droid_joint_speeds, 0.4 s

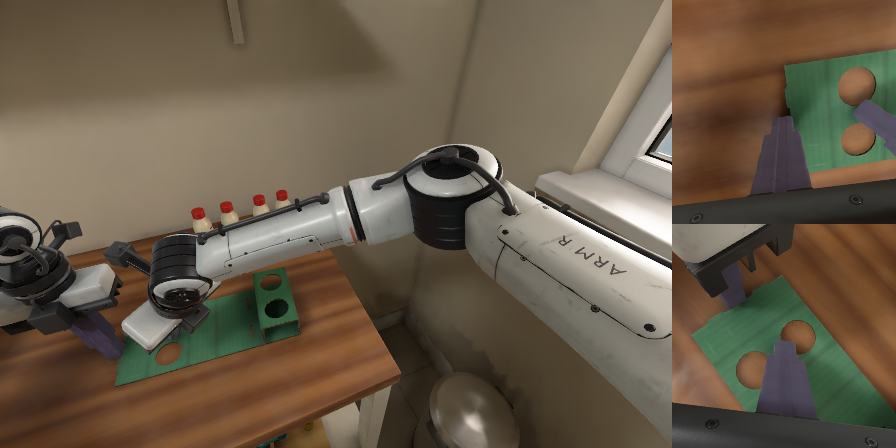R joints 89 -2 -107 78 71 -50 45, 525 154 879, 36 34 -87, 71 -71 2, 0. L joints 88 44 -100 85 -88 77 -139, 521 245 873, 0 -6 -100, 1 -100 6, 0. Torso joints 373. Base. Camera 149 -27 1354, 75 -24 -62, -31 -95 0

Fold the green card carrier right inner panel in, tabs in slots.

[0.00, 0.00, 0.00, 0.00, 0.00, 0.00, 0.00, 1.00, -0.23, 0.29, 0.29, -0.14, 0.53, -0.20, -0.58, 1.00, -0.002, 0.000, 0.000, 0.000]
